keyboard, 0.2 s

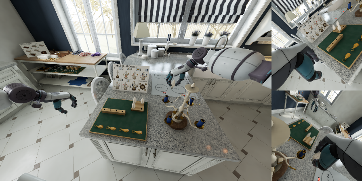R 302 420 591, 1 100 6, -99 0 13, 23, tips 21 37 153, 30 81 154, 6 81 154. L -463 497 408, -1 100 0, -47 0 -89, 40, tips 22 -28 153, 30 -89 155, 6 -88 155. Base. Head 13 40. Camera 696, 0 64 77, 100 0 0

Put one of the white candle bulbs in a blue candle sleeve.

R> d42 f4 s13 k1 q17 x15
